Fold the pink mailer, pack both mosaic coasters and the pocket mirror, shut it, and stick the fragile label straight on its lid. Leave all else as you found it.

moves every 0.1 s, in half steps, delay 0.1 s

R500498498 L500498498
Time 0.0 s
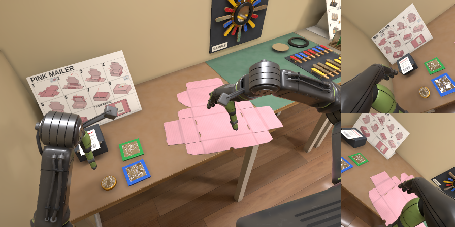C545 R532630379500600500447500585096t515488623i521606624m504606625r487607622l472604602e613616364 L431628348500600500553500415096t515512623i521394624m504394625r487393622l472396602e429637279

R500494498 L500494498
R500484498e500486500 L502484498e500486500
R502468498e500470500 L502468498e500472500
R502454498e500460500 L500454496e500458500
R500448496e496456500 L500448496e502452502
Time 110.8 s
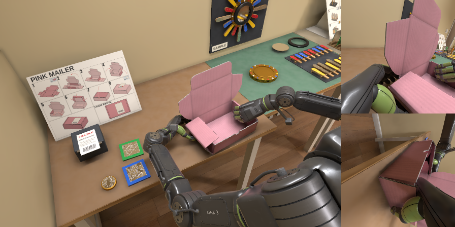C545 R566690438473568568416518449004t516536625i521556626m504554625r487552622l473554609e665653388 L507687417577560521510521403082t516506623i521408625m504408625r487408622l473406607e503657316

L438492453498496500500t499494501
L451494448496492500500
L479496446490482501500
L509496447484470501500
L535496447478460502500
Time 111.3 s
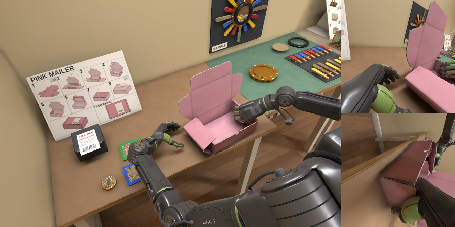C545 R565690438473568568416518449004t516536625i521556626m504554625r487552622l473554609e665653388 L494686405575561524517517403076t515499624i521408625m504408625r487408622l473406607e498657305

L551494445474452502500e526522387
L561492444474448502500e548526403
L566490450476448502500e564530430
Ri499488495r501496498l500499500 L569490460476450504500e583536458
L569490482482456506500e592542494
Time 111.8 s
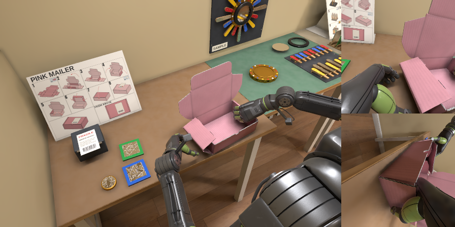C545 R566690438473568568416518449004t516536625i521556626m504554625r487552622l473554609e665653388 L506685391559570539557498418076t515499624i521408625m504408625r487408622l473406607e507664278

L571490510490468505500
L565492526497480506500
L555494529499488506500
L536496521
L515498509500500502500i501501501
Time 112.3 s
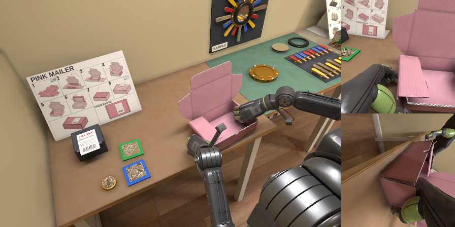C545 R566690438473568568416518449004t516536625i522556626m504554625r487552621l473553609e665653388 L523684393543577548577495437076t515499624i520407625m504408625r487408622l473406607e529673282

Li501502501
L500500500500500500500
hold
Lt500502500i501499500m500497500r500497500l500498499
L493492491496500504500t500513499i501487499m500485500r500486500l499490495
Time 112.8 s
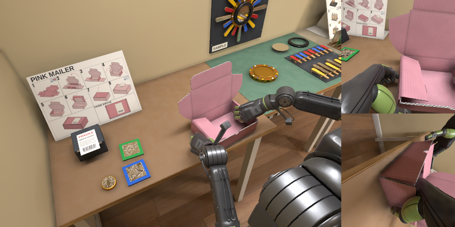C545 R566690438473568568416518449004t516536625i522556626m504554625r487552621l473553609e665653388 L524683394542577548578496438076t515499624i521408626m504408625r487408622l473406607e531673283

L482482480493500513500i501485498r500486500
L480468480488502521500i501487497l499492496
L485456489484506528500t500503499i501494497
L501442506477512534500
L516434523470518541500i500498499
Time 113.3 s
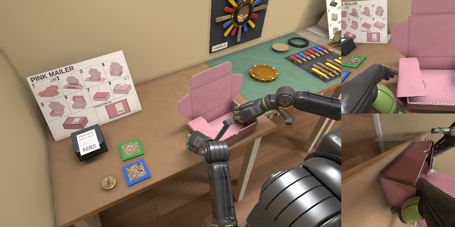C545 R566690438473568568416518449004t516536625i522556626m504554625r487552621l473553609e665653388 L520678390531586541577502437096t515512623i522394624m504394625r487393622l472396602e527672286

L535444537470520541500i499500500
L553466549473522535500e478470616
L569490556476526528500e473460605
L580504563480528524500e477454600
L569522552485522517500e498470570
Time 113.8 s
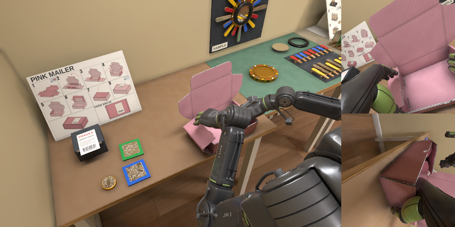C545 R566690438473568568416518449004t516536625i522556626m504554625r487552621l473553609e665653388 L530667400505599514562508422096t515512623i521395625m504394625r487393622l472395602e519666316

L547538534489514511500e513488535
L521548514494508505500
L500548498
L476532482
L453512472e478512458
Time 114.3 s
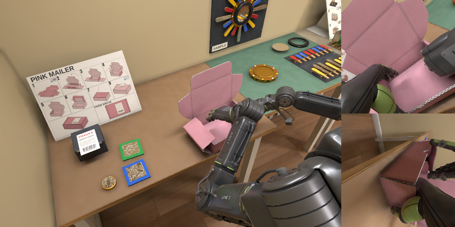C545 R566690438473568568416518449004t516536625i522556626m504554625r487552621l473553609e665653388 L541677407496600505551506414096t515512623i521395625m504394625r487393622l472395602e519663323

L447496469e474506460
L453490470e473500466
L470490481e480498480
Le493500493
hold
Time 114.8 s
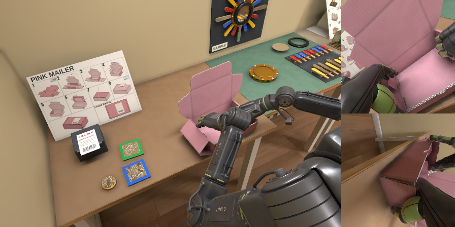C545 R565690438473568568416518449004t516536625i522556626m504554625r487552621l473553609e665653388 L529678401497600506551507414096t515512623i521395625m504394625r487393622l472395602e513664314

L500498500
hold
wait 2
L498496496
hold
hold
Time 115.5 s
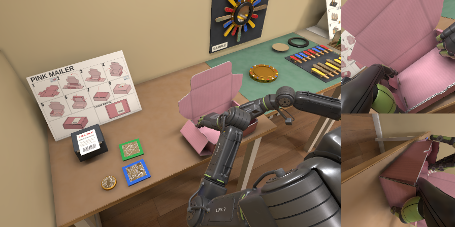C545 R566690438473568568416518449004t516536625i522556626m504554625r487552621l473553609e665653388 L529677401497600505551506414096t515512623i521395625m504394625r487393622l472395602e513664314

hold
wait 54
L492498499500502500500t500490502i500505501m500506501r500510500l501508504
L484500499
L486504499m500505500r500505500l500504502
L492510501t499499500m500504500r500503500
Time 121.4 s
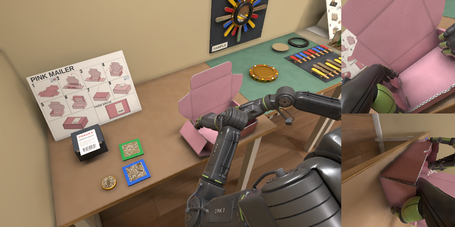C545 R565690438473568568416518449004t516536625i522556626m504554625r487552621l473553609e665653388 L527677401496600505550506414089t516505624i521403627m504399626r487402622l473402605e512663314

L498512502m500504499l499500500
L502510502i500494498m500499500r500501500
L504508502t500490502i500496499m500501500
L506508501t501481502i500501500m500502500l500501501
Lt501475502i500505501m500506500
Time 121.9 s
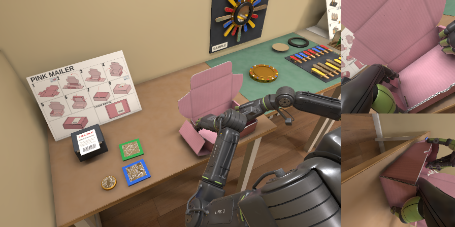C545 R565690438473568569416518449004t516536625i522556626m504554625r487552621l473553609e665653388 L527680401496600506550507414086t514504625i521403627m504401625r487403622l472402605e512664313

hold
L500500502t502484499i500503500m500505500r500503500l500502501
Lt503488499i500501500l500503501
Lt503491499i500499499r500504500
Lt503495499i500498498m500503500r500505500l500504502
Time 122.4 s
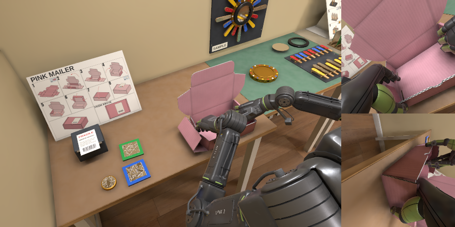C545 R566690438474568569415518450004t517536625i522556626m504553624r488550621l473553609e664654388 L527681401497600505550506414059t513485625i520415629m504408625r487405622l472405607e512664313

Lt502499499i501496497r500505500l500504502
R500498500500500500500 L500498500500500500500m500503500r500505500l500505502
Lt502496499i500500498m500504500r500506500l500506501
Lt502494499i500503499m500505499r500506500l500506501
Lt502493499i500505500m500505500r500506500l500505500
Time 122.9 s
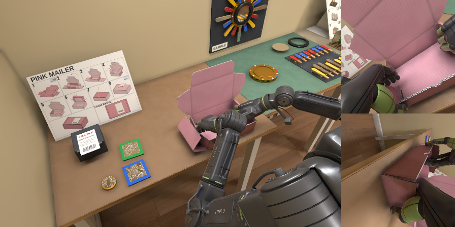C545 R566690439475568569415519451004t517537625i522556626m505554625r487550621l473553609e664654388 L527681401497600505550506414057t514485624i521413626m504413625r487413622l473412609e512664313

Lt502492499i500505500m500505500r500506500l500505500
Lt501495500m500504500r500505500l500505500
L502498498t501497500m500504500r500505500l500504500
L502498498502500500500t501499500l500503500
L504498498504500500500r500503500l500503500
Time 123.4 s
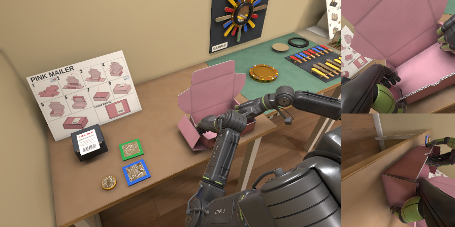C545 R566690439475568569415519451004t518537625i522556626m505554625r488550621l473553609e664654388 L527681401497600505550506414047t514481624i521418626m504420625r487421622l473419609e512664313

Lm500501500r500503500l500503500
Lt501499500
Rt502526489m500494497r500499499l500499500
Lt501500500
R500502496 L500492496504500496500
R500504496 L501480492509500491500
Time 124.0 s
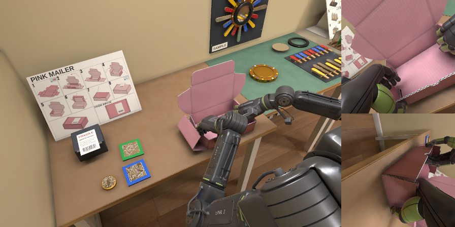C545 R566690439475568569415519451004t517536625i522556626m504554625r487550621l473553609e664654388 L528681401497600506550507414048t514482624i521418626m504421625r487425622l473422609e512664312

R500506496 L501470490515500487500
R502508496 L499466490518500482500t500507501i500491500m500492501r500491501l499496500
R502510498 L497474494515498485500t500519501i500487500m500483501r500479500l499481497
Lt500508500i500498499m500495500r500491500l500491500
Lt500513499i500494499m500491499r500488499l500487497
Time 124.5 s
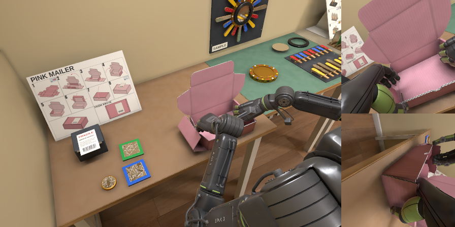C545 R565690439475568569415518451004t517536625i522556626m504554625r487551620l473552609e664654388 L528674400508598519552512415062t515489625i521411626m504414626r487416623l472416609e511665306

L500498500
Li500493500
hold
R500498500500500500500 Lm500499500
hold
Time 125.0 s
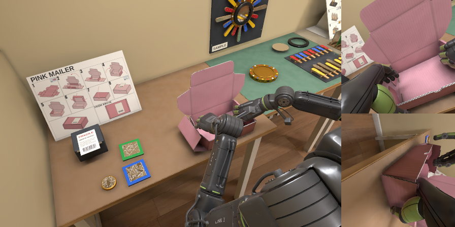C545 R565690439475568569415518451004t517536625i522556626m504554625r487551620l473552609e664654388 L528674400509598519552512415082t515502624i521404625m504405625r487404622l472403606e511665306

hold
hold
Rt502526489r500499500l500499500
R502502498
R502506498
R504508498 L500500500
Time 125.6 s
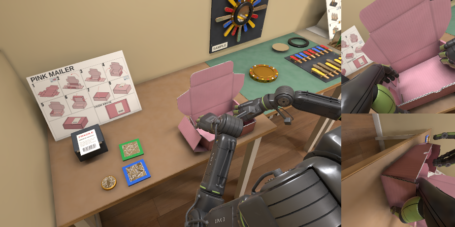C545 R565690439475568569415518451004t517537625i522556626m504554625r487551621l473552609e664654388 L528674400509598519552512415083t515502624i521404625m504404625r487404622l472403606e511665306

hold
R504508500
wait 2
Lt499503500i500499500m500491499r500494499l499506502
Lt499506500l498505502
Lm500492499r500494499l499505502
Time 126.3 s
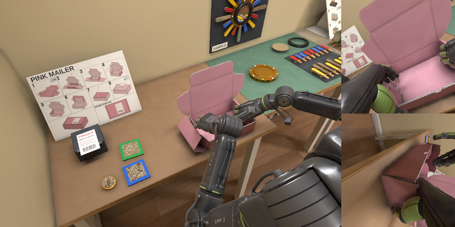C545 R565690439475568569415518451004t517537625i522556626m504554625r487551621l473551609e664654388 L528674400509598519552512415084t514503624i521404625m504403625r487403622l472404607e511665306

Lt499508498m500495500r500496500l500504501
Lt499509497i500499500l500503501
Lm500497500r500498500
Lm500497500r500497500l500502500
Li500499500l500501500
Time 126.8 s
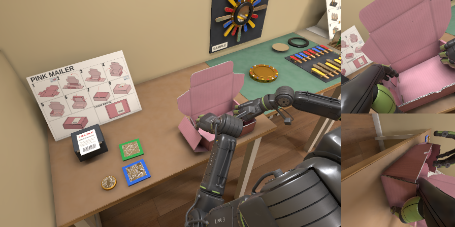C545 R565690439475568569415518451004t517537625i522556626m504554625r487551621l473551609e664654388 L528674400509598519552512415096t513515622i521402625m504393624r487396621l471411609e511665306

Ll500501500
Lr500497500l501502500
Li500499500
Ll501503500
Lt500498501i500499500l501504500
Lt499507497i500499500l500504501
Lt499509496i500499500l500505501
Li500498500l500505501
Ll500502500
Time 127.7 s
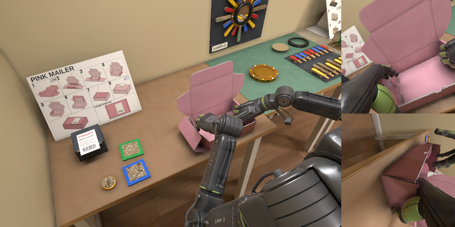C545 R565690439475568569415518451004t517537625i522556626m504554625r487551621l473551609e664654388 L528674400509598519552512415096t512521619i521399625m504391625r487390621l473418610e511665306

Li500497500l500498499
Li500496499
Li500494498
Rt501526489
Ll500499500
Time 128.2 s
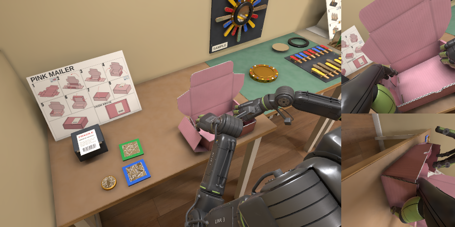C545 R565690439475568569415518451004t517537625i522556626m504554625r487551621l473551609e664654388 L528674400509598519552512415096t512524618i521394624m504391625r487390621l473418609e511665306

hold
hold
L493500513500504502500
L484502528499508506500
L479506534497508506500
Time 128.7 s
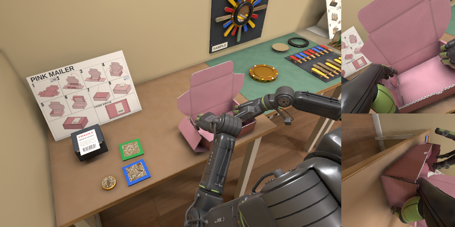C545 R565690439475568569415518451004t516537625i522556626m504554625r487551621l473551609e664654388 L527675402508598519550512414096t512524618i521391623m504391625r487390621l473417609e511665307

L481508532497508506500
L485512517498506504500
L492514503500504502500
L497516492
L501514490l499500501
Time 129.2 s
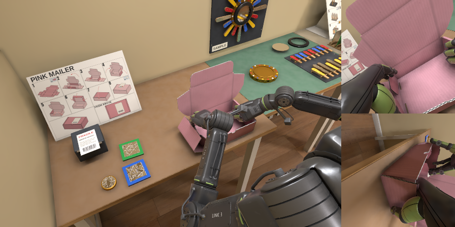C545 R565690439475568569415518451004t516537625i522556626m504554625r487551621l473551609e664654388 L523678407505599516545512411096t512525618i521391623m504391625r487390621l473417609e509663310

L503512490
L505512491l498501501
L503510494r500504501l499501500
Lr500507502l499499499
L502506498l500497499
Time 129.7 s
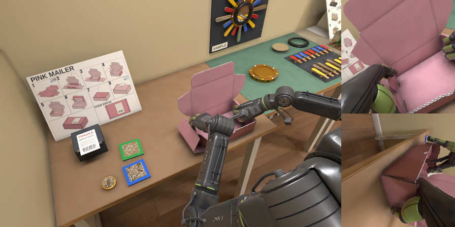C545 R565690439475568569415518451004t516537625i522556626m504554625r487551621l473551609e664654388 L523680405504598518545514412096t512525617i521391623m504391625r488387619l472418610e509664307

Ll501497499
Ll501500500
Ll501502500
hold
L502506498493500495500
L502506498489500493500
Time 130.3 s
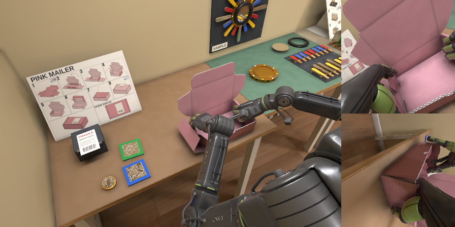C545 R565690439475568569415518451004t516537625i522556626m504554625r487551621l473551609e664654388 L523680405504598518545514412096t512525617i521391623m504391625r488388620l473417609e509664307

L504508496487500493500r500505502
L504510496485500491500
L502512498485500491500
L500514498487500493500
hold
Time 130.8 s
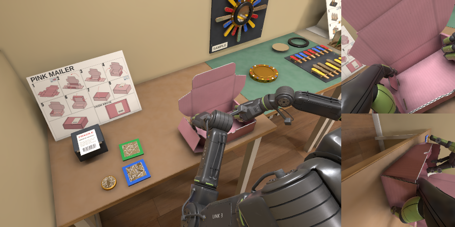C545 R565690439475568569415518451004t516537625i522556626m504554625r487551621l473551609e664654388 L524679405508599511545507411096t512525617i521391623m504391625r489387619l473417609e509663310

hold
Lr499504502
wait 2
Lt501489505
Lt502488505
Lt502488504r499502501
Lt502491502
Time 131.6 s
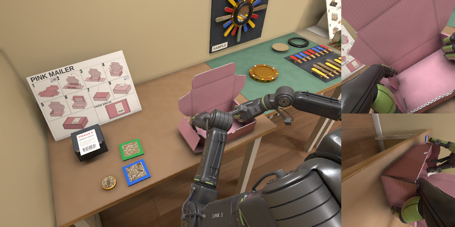C545 R565690439475568569415518451004t516537625i522557626m504554625r487551621l473551609e664654388 L524679405508599511545506411096t513515622i521391623m504391625r489386619l473417609e509663311

Lt502490502
Lt502490502
Lt502490502
Lt504490501
Lt505489501
Lt506489501
Lt506489502r499505502
